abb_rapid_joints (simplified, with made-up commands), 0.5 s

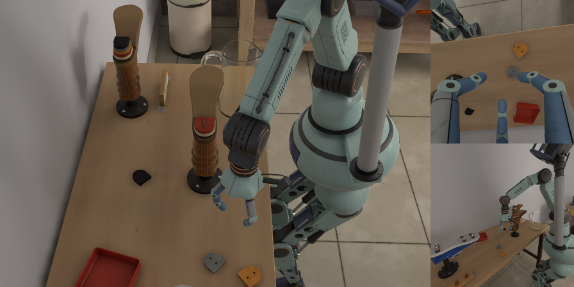R joints -58 19 101 -8 57 10, 254 403 193, 0 0 -100, 61 79 0, 63, tips 0 -39 147, 34 20 146, -34 20 147. Torso joints 277. Base. Camera 315 1066 1144, 0 -67 -74, -100 -1 1
MoveAbsJ [-57.9,18.8,100.5,-8.1,56.7,9.9], v10, fine, tool0;
g_MoveTo 62.5;
Set_thumb [0.0,-39.2,146.8];
Set_index [34.2,19.6,146.3];
Set_middle [-34.0,19.5,146.7];
Set_torso [276.6];
Set_base [0.0,0.0,0.0];

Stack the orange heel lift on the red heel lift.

MoveAbsJ [-62.8,33.5,97.2,-10.1,45.4,-19.2], v300, fine, tool0;
g_MoveTo 62.8;
Set_thumb [0.0,-38.7,147.2];
Set_index [34.3,19.6,146.2];
Set_middle [-34.3,19.6,146.7];
Set_base [-0.1,0.0,0.0];
